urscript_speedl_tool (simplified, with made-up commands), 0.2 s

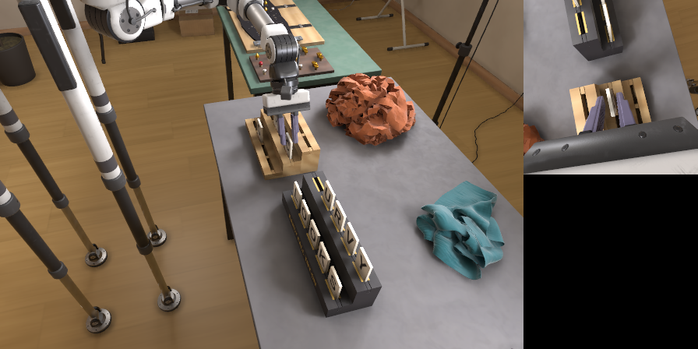R 68 612 717, 10 90 -42, -97 0 -23, 22. Base. Camera 710, 0 72 69, 100 0 0

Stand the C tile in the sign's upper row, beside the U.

speedl(in_tool([0.000, 0.000, 0.000, 0.00, 0.00, 0.00]), a=5)
rq_move(255)
set_base([0.000, 0.000, 0.00])
